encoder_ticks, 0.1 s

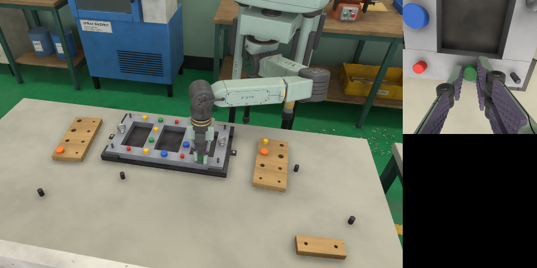R joints -51 105 85 104 75 91 104, 714 -19 58, 1 0 -100, -39 92 0, 18. Torso joints 572. Base. Camera 1380 324 806, -67 -34 -66, -46 89 1
1466,3238,3014,3228,2900,3086,3228,18,572,0,0,2048

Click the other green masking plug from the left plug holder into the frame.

1469,3228,3030,3230,2911,3076,3227,0,571,0,0,2048
